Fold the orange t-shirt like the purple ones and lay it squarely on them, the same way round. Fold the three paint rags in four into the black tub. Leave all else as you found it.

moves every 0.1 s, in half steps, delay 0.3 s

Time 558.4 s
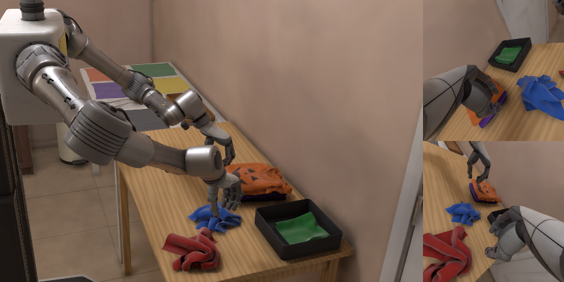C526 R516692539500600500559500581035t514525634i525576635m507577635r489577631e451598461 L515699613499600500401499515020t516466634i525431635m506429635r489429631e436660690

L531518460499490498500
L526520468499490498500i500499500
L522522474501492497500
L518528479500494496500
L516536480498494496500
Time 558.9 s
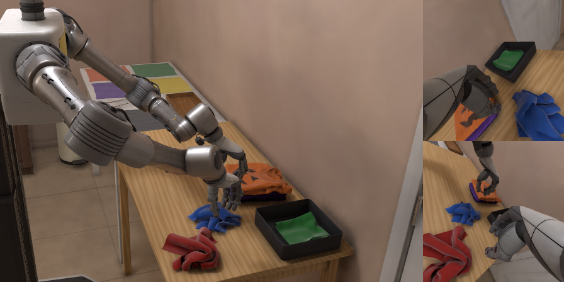C526 R516692539500600500559500581035t514525634i525576635m507577635r489577631e451598461 L526704600499600500400499505021t515468634i525431635m506430635r489430631e443659671

L515540482499494498500
L515540485499496498500e505496463
L511540487501496497500e508488473
L507532492e509488479
L505522497499498498500e507490487
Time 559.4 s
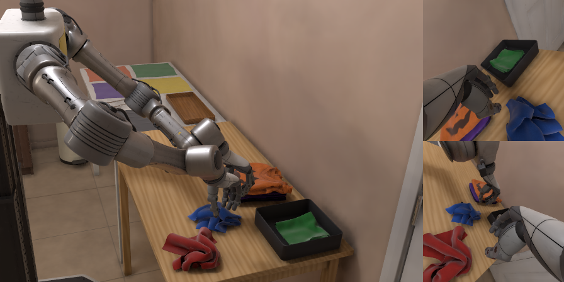C526 R516692539500600500559500581035t514525634i525576635m507577635r489577631e451598461 L531713593500600500400500498021t515468634i525430635m506431635r489430631e444659659

hold
hold
L496498502
hold
hold
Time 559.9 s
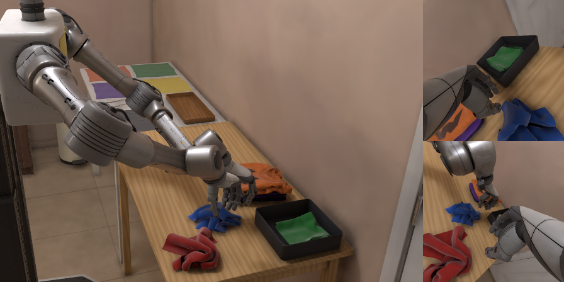C526 R516692539500600500559500581035t514525634i525576635m507577635r489577631e451598461 L533720591501600500400501497021t515468634i525430635m506431635r489430631e446657654

hold
L497498504
R495498503 L497498506
hold
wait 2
L498504501500498500500
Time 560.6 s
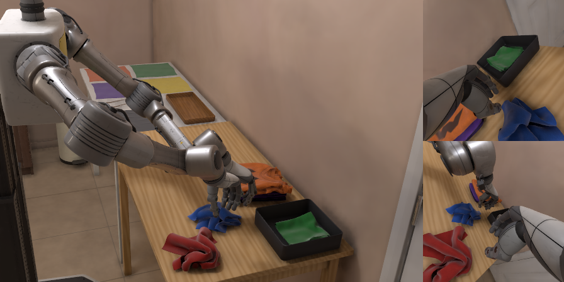C526 R516692539500600500559500581035t514525634i525576635m507577635r489577631e451598461 L533720591501600500400501497021t515468634i525430635m506431635r489430631e446657655

L496510502500494500500e505492488
L496516500499492498500e505490488
L496520502499492498500e503494485
L496524502500490500500e503496480
L497524504500490500500e502496478
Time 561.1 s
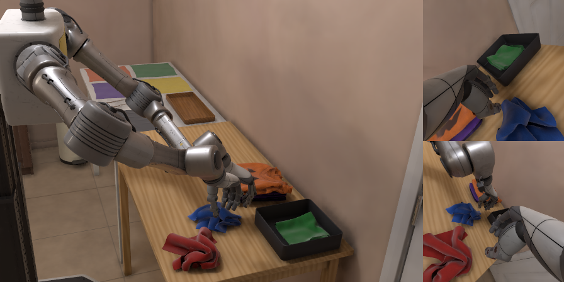C526 R516692539500600500559500581035t514525634i525576635m507577635r489577631e450598461 L533722591501600500400501494021t515468634i525430635m506431635r489430631e446657654

L497524504500492500500e501496477
L496524502500492500500e501496477
L496520502500494500500e502496478
L496516502500496500500e501494481
L496514502e502494483
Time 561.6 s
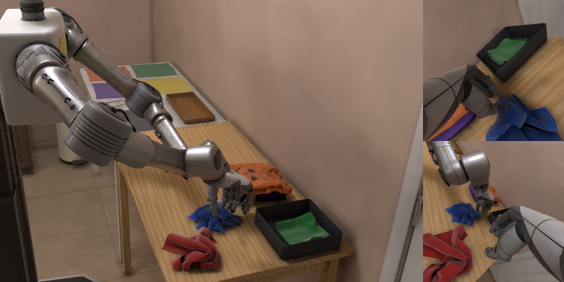C526 R516692539500600500559500581035t514525634i525576635m507577635r489577631e450598461 L533729592501600500401501485021t515468634i525430635m506431635r489430631e446656651

L496514502e501494486
L498510501e504494486
L496510502e503494489
hold
Lt500497500i500501500r500503500
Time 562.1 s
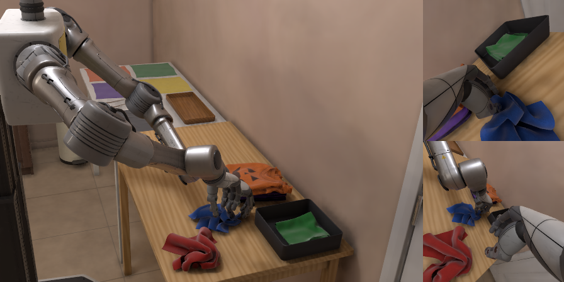C526 R516692539500600500559500581035t514525634i525576635m507577635r489577631e451598461 L533733592501600500401501483021t515468634i525430635m506431635r489430631e447655648

Lt500492498i500504499m500502499r500505500
Lt501487497i499507498m500503499
Lt501489497m500503499r500503500
Lt500494499
Lt499500500i500500501m500501500
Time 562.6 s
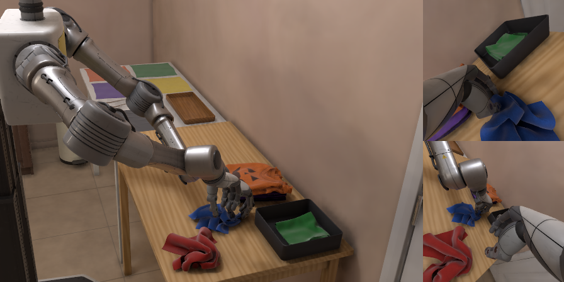C526 R516692539500600500559500581035t514525634i525576635m507577635r489577631e451598461 L533734592500600500401500483016t516465633i525433635m506432634r489434631e448654648

Lt498504502i501498501m500500501r500501500
hold
Lt498505502r500502500
Lt498506502
Li500499501r499500500
L495502503t499508503i500498501r500496500e504494495
L494500501t499506502r500498500e506490499
L494498501t500497500i499504499m500502500r500502500e506490499
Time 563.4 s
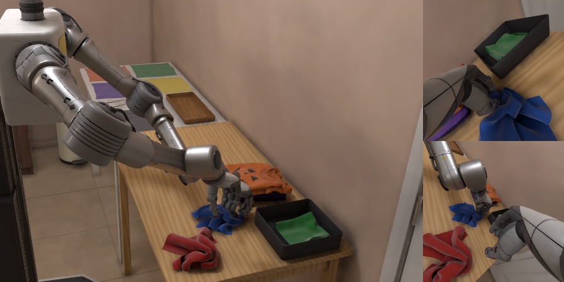C526 R516692539500600500559500581035t514525634i525576635m507577635r489577631e451598461 L533734592501600500401501483007t517457632i525435634m506433635r489437631e448654648

L494496501t501489496i499508497m500505498e507490501
L494494501t501486495i499510497m500505498r500503500e507490501
L495492503t500489496m500504499r500502500e507488501
L495492503t500491497e508486498
L494492501t500491497i499506498r500501500e508486498
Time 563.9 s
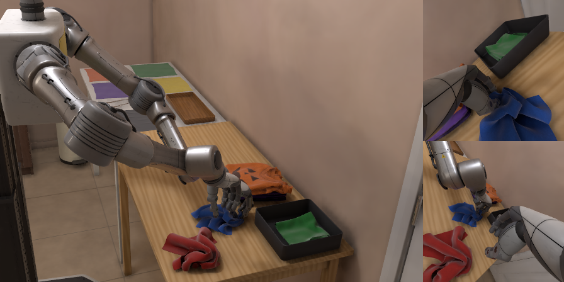C526 R516692539500600500559500581035t514525634i525576635m507577635r489577631e451598461 L533734591501600500401501483002t518455632i524438634m506436634r488437631e450652649

L496492500t500490496i499507498m500504499r500502500e508488498
L496492500t500490496e509488495
Lt500490496e508488493
L496496502t500489496r500501500
Lt500489496i499508498m500504499
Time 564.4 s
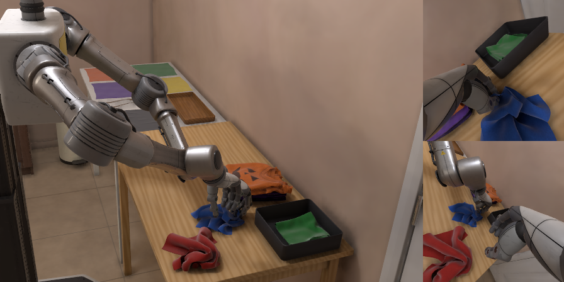C526 R516692539500600500559500581035t514525634i525576635m507577635r489577631e450598461 L532732592501600500401501483000t518453631i524439634m506438634r488440631e452649651

Lt500489495i499508497
Lt500488495m500505498r500501500
Lt501488495i499508497
Lt501488495
Lt501488495
L496492502t501488495
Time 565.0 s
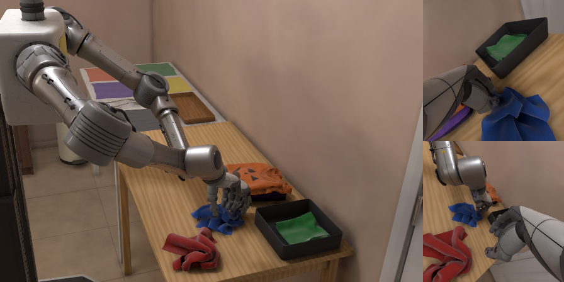C526 R516692539500600500559500581035t514525634i525576635m507577635r489577631e450598461 L532732591501600500401501483000t518453632i524440634m506439635r489442631e453647651

L494486501t501488495
L489480501t501488495
L487474500t501488495
L486470499t501488495
L484468500t501488495
L483468498t501488495e511482512
L486468499t501488495
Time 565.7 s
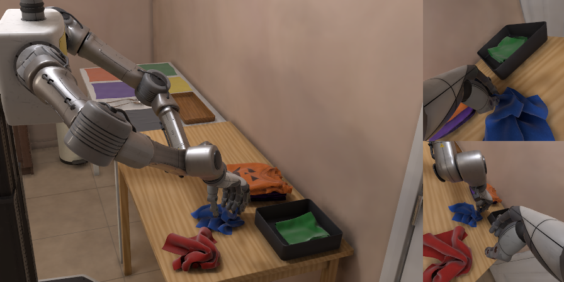C526 R516692539500600500559500581035t514525634i525576635m507577635r489577631e450598461 L530728591501600500401501483000t518453632i524440635m506439635r489442631e454646654

L488470500t501488495
L488474500t501488495
L489478501t501488495
L491484500t501488495
L493490499t501488495
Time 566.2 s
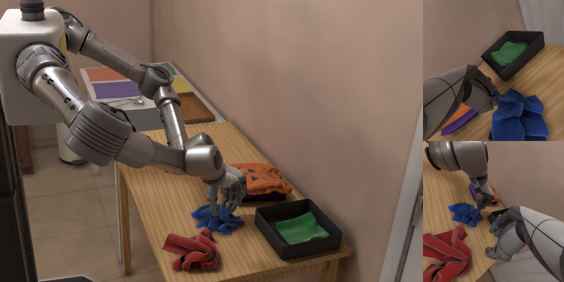C526 R516692539500600500559500581035t514525634i525576635m507577635r489577631e450598461 L527720591501600500401501483000t518453632i524440635m506439635r489442631e456642659

Lt501488495
Lt501488495
Lt501488495
Lt501488495
Lt501488495
